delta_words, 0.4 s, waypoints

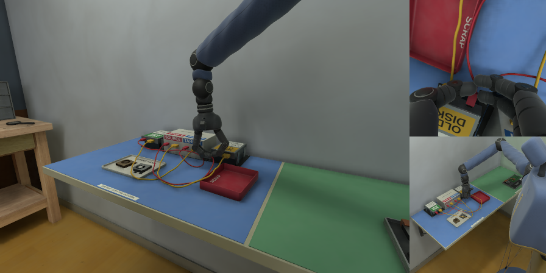R 30 286 758, 14 99 -3, -96 14 24, 0, tips 0 -13 159, 15 2 159, -15 10 161. Base. Camera 332, 0 26 97, 100 -2 0

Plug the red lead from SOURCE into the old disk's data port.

R right 2 away 6 tipaway 0t500510493i500495497m500490495 B500500500
